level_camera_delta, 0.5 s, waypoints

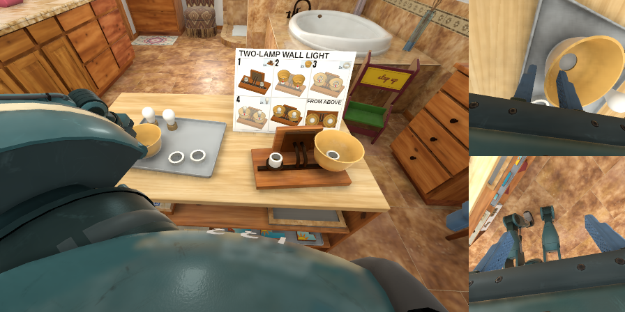R 333 233 58, 0 100 0, 79 0 -61, 110. L -326 445 413, 1 97 25, 5 -25 97, 32. Base. Head 38 49. Camera 517, 0 75 66, 100 0 0

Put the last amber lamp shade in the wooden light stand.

R500500500 L500527507 B500500500
